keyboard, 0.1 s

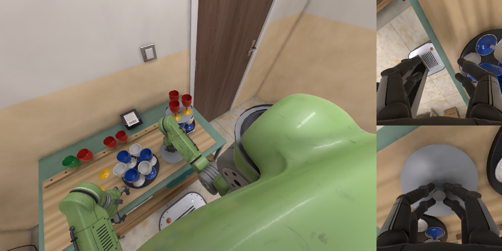R -96 744 348, 0 100 0, -97 0 -23, 15, tips 18 -15 146, 18 15 147, -18 16 147, -18 -16 147. L -296 660 30, 0 100 0, -10 0 100, 72, tips 18 44 147, 18 -44 147, -18 -44 147, -18 44 147. Base. Camera 1612, 0 82 57, 100 0 0

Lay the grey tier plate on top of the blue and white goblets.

R> x9 thumb 0 1 0 index 0 -1 0 middle 0 -1 0 ring 0 1 0
